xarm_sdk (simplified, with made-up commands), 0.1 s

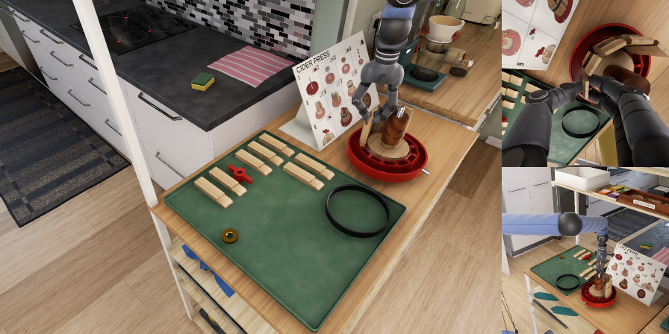R 792 -447 171, -2 -3 -100, -74 -67 3, 5, tips 0 -14 176, 15 12 178, -15 14 177. Base. Camera 295 295 736, 61 -38 -69, -53 -85 -1
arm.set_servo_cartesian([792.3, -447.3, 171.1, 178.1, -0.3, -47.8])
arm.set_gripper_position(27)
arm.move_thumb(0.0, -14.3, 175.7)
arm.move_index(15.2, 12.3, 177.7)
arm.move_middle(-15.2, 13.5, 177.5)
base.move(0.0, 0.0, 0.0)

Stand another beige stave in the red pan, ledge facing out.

arm.set_servo_cartesian([792.2, -446.7, 165.9, 178.1, -0.4, -47.7])
arm.set_gripper_position(0)
arm.move_thumb(0.0, -1.5, 170.2)
arm.move_index(15.2, 2.8, 173.7)
arm.move_middle(-15.2, 3.7, 173.7)
